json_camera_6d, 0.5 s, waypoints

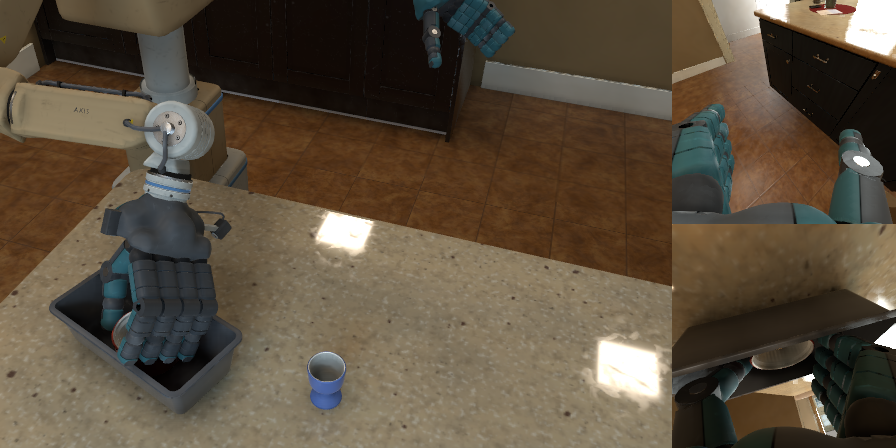R -264 137 880, -24 97 8, 72 23 -65, 90, tips 0 -60 180, 43 56 184, 14 56 184, -14 56 184, -43 56 184. L 296 -401 1513, 46 87 -17, -84 35 -42, 156, tips 0 97 180, 43 -93 183, 14 -93 183, -14 -93 183, -43 -93 183. Camera 741, 2 -76 -64
{"right": {"position": [-0.264, 0.137, 0.880], "rotation": [0.649, 0.096, 0.755, 0.723, 0.233, -0.651], "gripper": 0.090, "thumb": [0.000, -0.060, 0.180], "index": [0.043, 0.056, 0.184], "middle": [0.014, 0.056, 0.184], "ring": [-0.014, 0.056, 0.184], "little": [-0.043, 0.056, 0.184]}, "left": {"position": [0.296, -0.401, 1.513], "rotation": [0.307, -0.333, -0.891, -0.836, 0.354, -0.420], "gripper": 0.156, "thumb": [0.000, 0.097, 0.180], "index": [0.043, -0.093, 0.183], "middle": [0.014, -0.093, 0.183], "ring": [-0.014, -0.093, 0.183], "little": [-0.043, -0.093, 0.183]}}

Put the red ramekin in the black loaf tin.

{"right": {"position": [-0.264, 0.132, 0.876], "rotation": [0.648, 0.097, 0.755, 0.723, 0.234, -0.650], "gripper": 0.097, "thumb": [0.000, -0.063, 0.180], "index": [0.043, 0.060, 0.184], "middle": [0.014, 0.060, 0.184], "ring": [-0.014, 0.060, 0.184], "little": [-0.043, 0.060, 0.184]}, "left": {"position": [0.296, -0.402, 1.513], "rotation": [0.306, -0.335, -0.891, -0.835, 0.354, -0.420], "gripper": 0.156, "thumb": [0.000, 0.097, 0.180], "index": [0.043, -0.093, 0.183], "middle": [0.014, -0.093, 0.183], "ring": [-0.014, -0.093, 0.183], "little": [-0.043, -0.093, 0.183]}}
